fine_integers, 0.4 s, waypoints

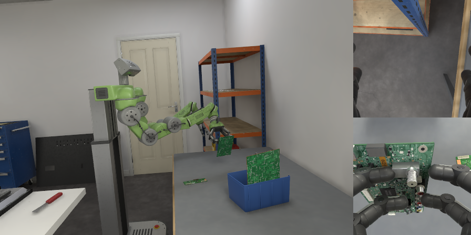R 618 -105 193, 11 -62 -77, -99 -14 -2, 34, tips 18 -25 129, 18 25 131, -18 17 129, -18 -13 126. L 589 472 153, 37 20 -91, 3 -98 -20, 126, tips 18 74 147, 18 -74 147, -18 -74 147, -18 74 147. Camera 339 -1460 555, 1 99 -14, 100 -2 -7
61802,-10549,19308,19713,-17169,7234,3359,1805,-2454,12932,1842,2505,13050,-1842,1740,12926,-1842,-1263,12578,58924,47230,15301,-28835,78,-5584,12610,1842,7400,14658,1842,-7407,14654,-1842,-7407,14654,-1842,7407,14654

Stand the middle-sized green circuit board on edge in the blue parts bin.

64297,-25484,23434,18987,-15895,8944,1867,1819,-1681,12589,1842,1201,12451,-1842,1423,12766,-1842,-1240,12563,58930,47249,15385,-28810,74,-5609,12610,1842,7400,14657,1842,-7408,14653,-1842,-7408,14653,-1842,7408,14653
